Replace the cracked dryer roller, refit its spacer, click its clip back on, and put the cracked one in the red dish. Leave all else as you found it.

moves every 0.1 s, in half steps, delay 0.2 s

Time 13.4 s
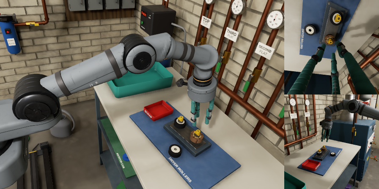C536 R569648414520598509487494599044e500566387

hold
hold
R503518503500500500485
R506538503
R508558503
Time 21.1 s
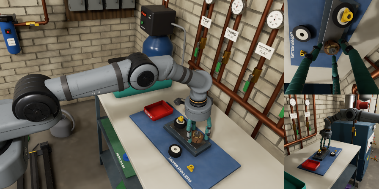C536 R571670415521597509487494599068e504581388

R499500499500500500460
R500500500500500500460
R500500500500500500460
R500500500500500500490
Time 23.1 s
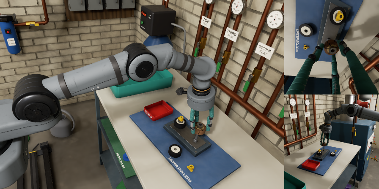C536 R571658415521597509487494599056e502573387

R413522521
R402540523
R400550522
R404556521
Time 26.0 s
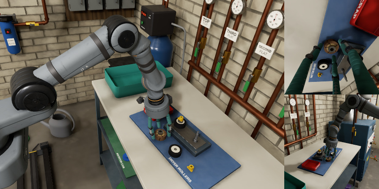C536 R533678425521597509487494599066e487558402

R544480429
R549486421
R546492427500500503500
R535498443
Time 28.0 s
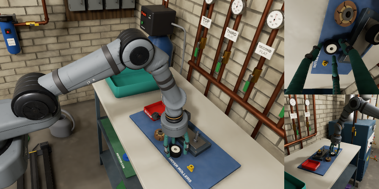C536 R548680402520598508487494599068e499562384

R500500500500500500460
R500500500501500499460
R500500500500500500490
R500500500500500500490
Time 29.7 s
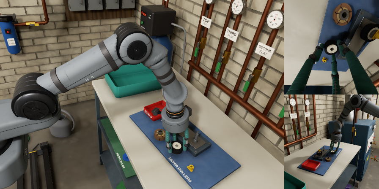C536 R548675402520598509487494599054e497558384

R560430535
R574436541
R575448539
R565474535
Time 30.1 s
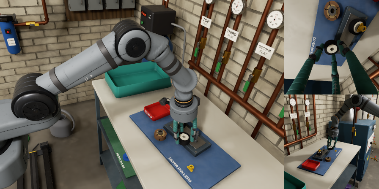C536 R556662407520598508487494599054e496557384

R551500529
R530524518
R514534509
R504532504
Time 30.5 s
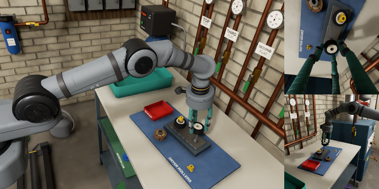C536 R569656414519598508487494599054e502572387

R501524501
R500512500
R500504500
hold
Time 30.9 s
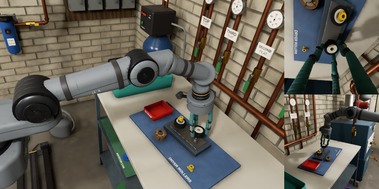C536 R571663415520598508487494599054e503578387

hold
R500518500
R500534500
R500534500
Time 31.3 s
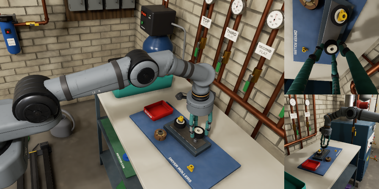C536 R571664415520598509487494599054e503578387

R501524501
R500512500
hold
hold
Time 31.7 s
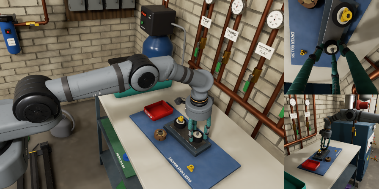C536 R571670415520598508487494599054e504582388

R500502500500500500512
hold
hold
hold
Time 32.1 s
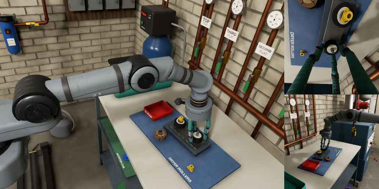C536 R571671415520598509487494599055e504582388

hold
hold
R500488500
R500470500
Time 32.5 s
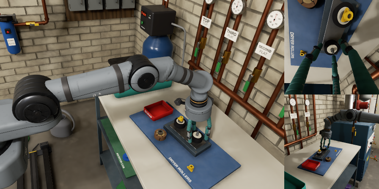C536 R571671415520598509487494599066e504582388

R487456504
R461454509
R433462516500500500482
R407478521
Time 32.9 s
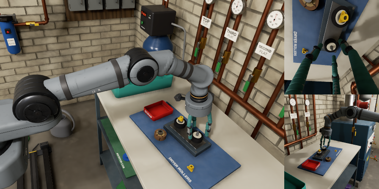C536 R569664416520598509487494599066e503577388

R393498526
R390512523499502501500
R399524520
R412536520499500501500
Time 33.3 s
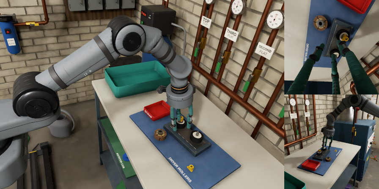C536 R549660421521597509487493599049e492556392

R436540513
R464536506
R487524501
hold
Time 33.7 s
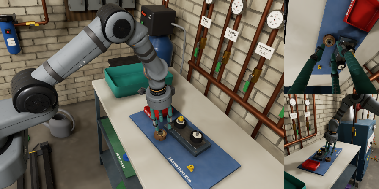C536 R533667425522597509488493599048e484551398

R499502501
hold
hold
R503516500499500501490
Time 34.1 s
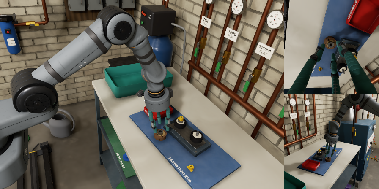C536 R532670425521597509488494599048e485552400

R506530500
R504532502
R501522501
R497510500
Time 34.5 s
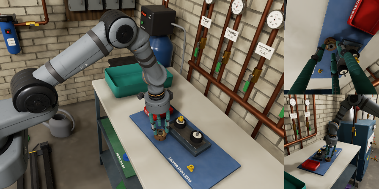C536 R533674425520598508488494599041e486555401

R499502499
hold
R500502500500500500462
hold
R500500500
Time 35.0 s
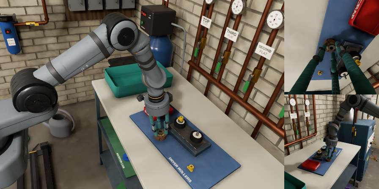C536 R532676425520598508488494599038e487557401

hold
hold
hold
hold
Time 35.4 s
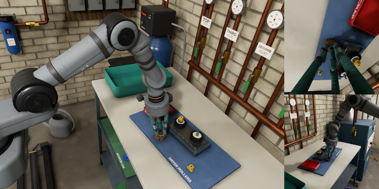C536 R532676425520598508488494599025e487557401

hold
R500498500
R500488500
R500478500
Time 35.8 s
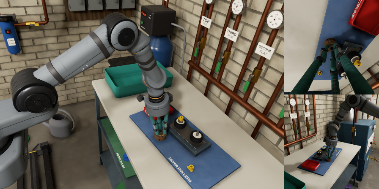C536 R532676425520598508488494599024e487557401

R500474500
R500478500
R500486500
hold
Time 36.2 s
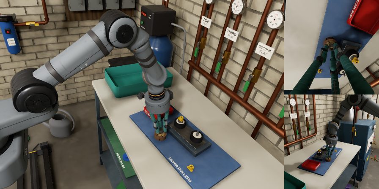C536 R532672425521598508488494599023e486554400

hold
hold
R514490498
R531480493
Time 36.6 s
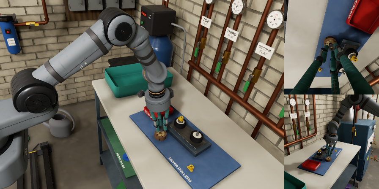C536 R532671425520598508488494599024e485553400

R556474486
R576470479
R589470478
R591472478
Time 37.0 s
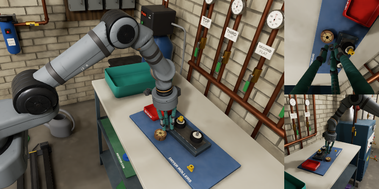C536 R541666423520598508488495599024e488554397

R591474478
R590476479501500499500
R577484483
R557496488
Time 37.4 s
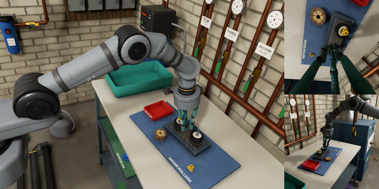C536 R561660418519598508488495599024e496562391

R533512494
R513524499
R503526503
R500522503
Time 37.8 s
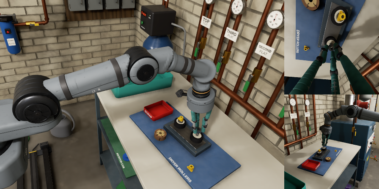C536 R571661415520598508488494599024e503576387

R501518501
R500516500
R500510500
hold
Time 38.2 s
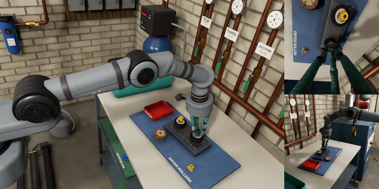C536 R571666415520598508488494599024e503579388

hold
R500500500500500500512
hold
hold
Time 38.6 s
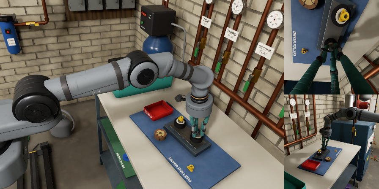C536 R571666415520598508488494599024e503579388

hold
R501492499500500500503
R500476497
R495466486
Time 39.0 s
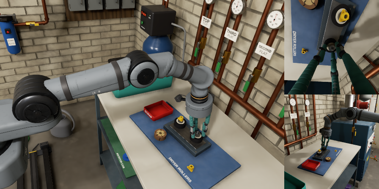C536 R571666415520598508488494599037e503579388

R487468466
R482486443
R477510423
R473532413
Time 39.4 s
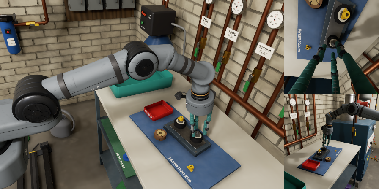C536 R569660408521598508488494599039e502567383

R472542411
R473546421
R478544436
R483538453
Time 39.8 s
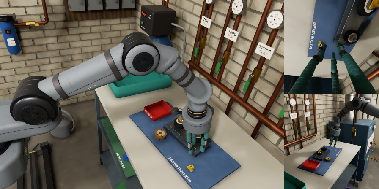C536 R564667392521597508488494599039e502561375

R490528471
R495516486
R497506494
hold
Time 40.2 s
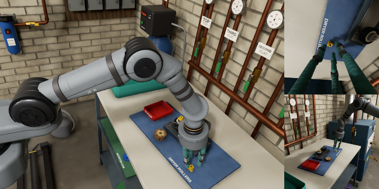C536 R561674383520598508488494599039e504562369

hold
hold
R504516502501502501490
R507532504501506501500
R506534503
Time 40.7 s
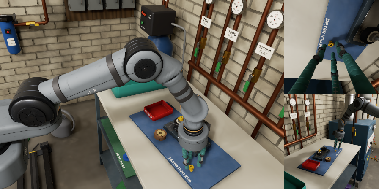C536 R561675382520598508488494599039e504562369

R501524501
R500512500
hold
hold
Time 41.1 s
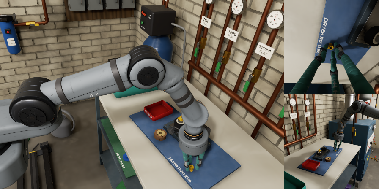C536 R562681383520598508490494599029e506567370

R500500500500500500471
hold
hold
hold
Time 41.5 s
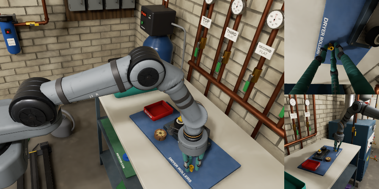C536 R562682383520598508490494599026e506568370

hold
hold
hold
hold
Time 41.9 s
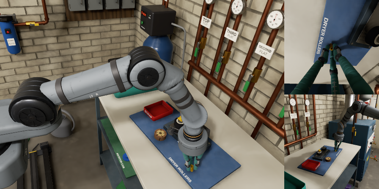C536 R562682383520598508490494599016e506568370

R500498500
R500488500
R500478500
R500474500
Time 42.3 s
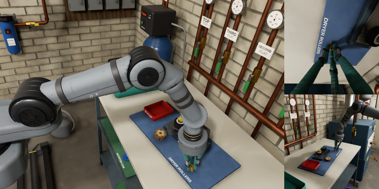C536 R562681383520598508490494599015e506568369

R500478500
R500488500
R500496500
hold
